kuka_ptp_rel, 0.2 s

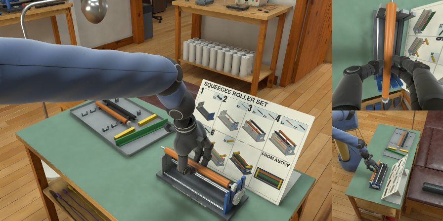R joints 50 137 -74 114 -48 14 112, 221 -921 931, 27 -16 -95, 81 -49 31, 16, tips 0 -20 176, 15 19 178, -15 18 178. Torso joints 557. Base. Camera -484 -975 1548, 84 18 -51, 20 -98 -1

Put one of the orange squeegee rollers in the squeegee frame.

PTP_REL {A1 0.14, A2 -0.27, A3 -0.30, A4 -0.34, A5 0.10, A6 0.41, A7 -0.06}
GRIP(0.8)
